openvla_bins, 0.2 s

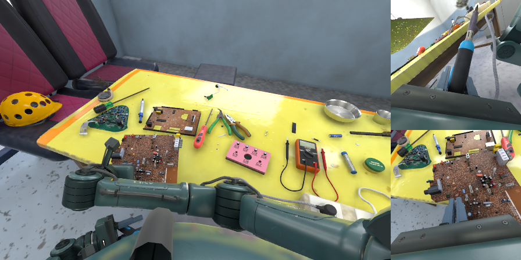R -215 115 549, 1 0 100, 100 1 -1, 5. L -180 308 577, 91 -22 36, 24 97 1, 27. Base. Head -10 45. Camera 1165, 0 -71 -71

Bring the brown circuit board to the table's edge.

131 129 129 129 131 130 1 124 131 136 113 127 127 1 128 128 128 128 128
